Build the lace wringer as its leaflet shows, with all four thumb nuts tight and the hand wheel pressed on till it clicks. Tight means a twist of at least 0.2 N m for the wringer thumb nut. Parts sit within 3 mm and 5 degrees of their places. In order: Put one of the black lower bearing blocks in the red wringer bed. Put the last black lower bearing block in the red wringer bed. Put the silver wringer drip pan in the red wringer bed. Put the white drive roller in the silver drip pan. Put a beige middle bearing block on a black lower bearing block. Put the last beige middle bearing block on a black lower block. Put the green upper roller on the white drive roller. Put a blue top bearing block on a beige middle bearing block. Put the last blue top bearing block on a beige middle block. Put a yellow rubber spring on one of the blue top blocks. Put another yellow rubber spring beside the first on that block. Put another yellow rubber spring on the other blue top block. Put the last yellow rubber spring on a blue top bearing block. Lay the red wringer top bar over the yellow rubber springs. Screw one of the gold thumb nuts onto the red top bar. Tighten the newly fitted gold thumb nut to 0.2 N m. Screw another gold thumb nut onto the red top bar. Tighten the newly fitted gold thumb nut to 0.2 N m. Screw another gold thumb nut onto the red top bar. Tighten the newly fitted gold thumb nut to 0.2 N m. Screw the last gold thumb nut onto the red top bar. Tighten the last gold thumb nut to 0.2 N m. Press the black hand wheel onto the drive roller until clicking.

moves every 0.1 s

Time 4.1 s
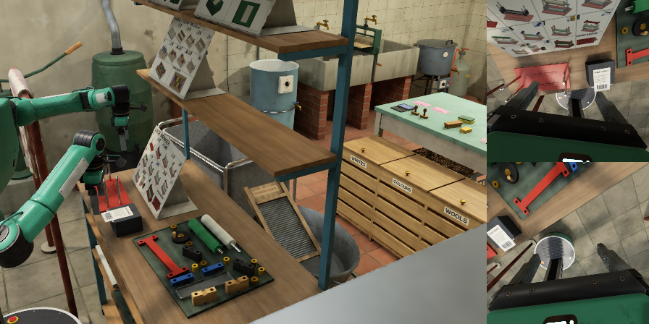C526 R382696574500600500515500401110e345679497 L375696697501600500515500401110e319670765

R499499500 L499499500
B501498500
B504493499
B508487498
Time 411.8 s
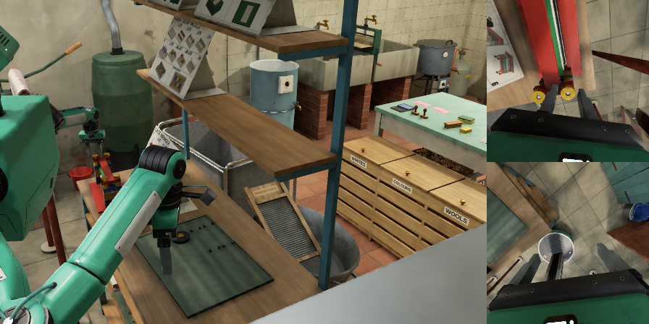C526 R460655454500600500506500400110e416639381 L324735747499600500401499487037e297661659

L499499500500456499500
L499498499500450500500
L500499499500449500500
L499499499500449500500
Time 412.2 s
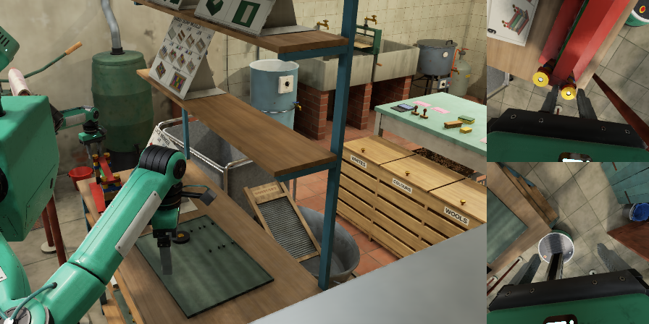C526 R460655454500600500506500400110e416639381 L324735747500600500427500431035e298663658

L499499499500449501500
L499499499500449501500
L500499499500449500500
L499498499500449500500
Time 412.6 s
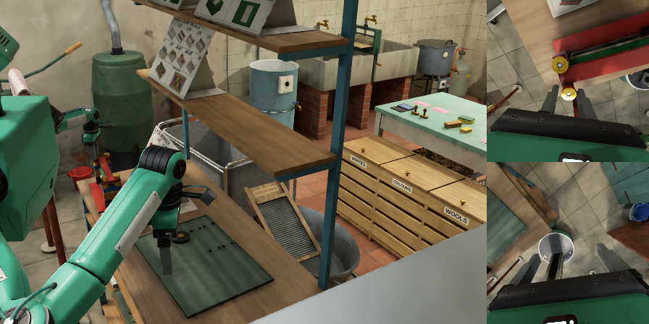C526 R460655454500600500506500400110e416639381 L324735747500600500507500400035e299667658

L499499499500449500500
L499499499500449500500
L499499499500449500500
L499499499500449500500
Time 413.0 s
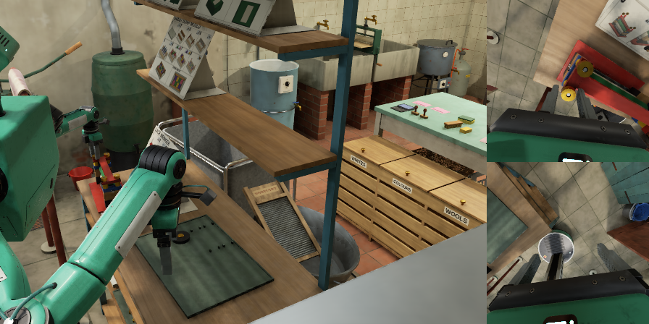C526 R460655454500600500506500400110e416639381 L324735747500600500576500435035e301671656

L499499499500449501500
L500499499500449501500
L500499499500449500500e506507498
L499499499500449500500
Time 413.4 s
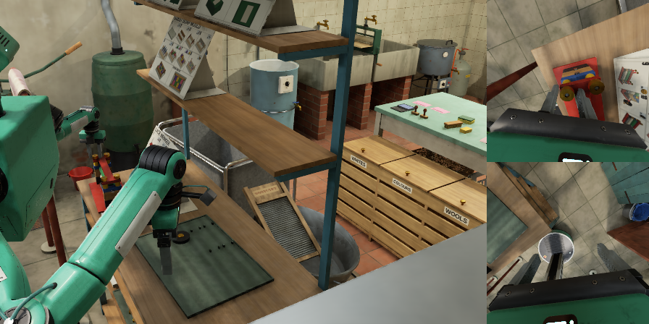C526 R460656454500600500506500400110e416640381 L324735747500600500600500508035e304675656

L499498499500449500500
L499499499501449500500
L499499499501449500500
L500499499500449500500
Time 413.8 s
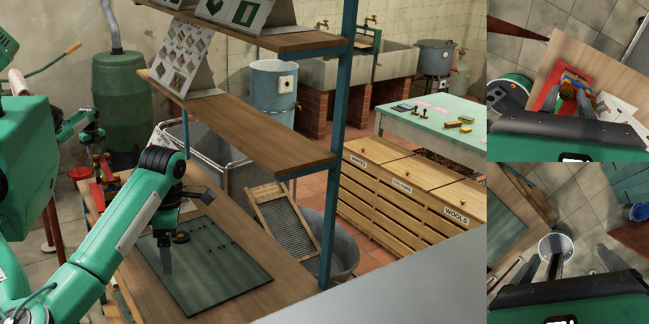C526 R460655454500600500506500400110e416640381 L324735747500600500564500577035e308679654

L500498499500449500500
L499499499500448500500
L499499499500449500500
L499499499500449501500e511506499
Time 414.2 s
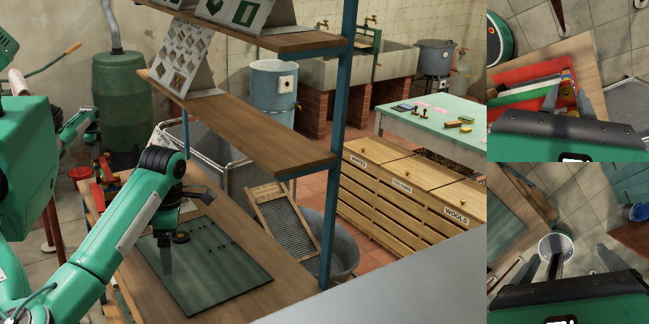C526 R460655454500600500506500400110e416640381 L324735747501600500500500600035e314683654

L499499499500451501500
L499499499500464500500
L499499499500478500465
L499498499500495500500
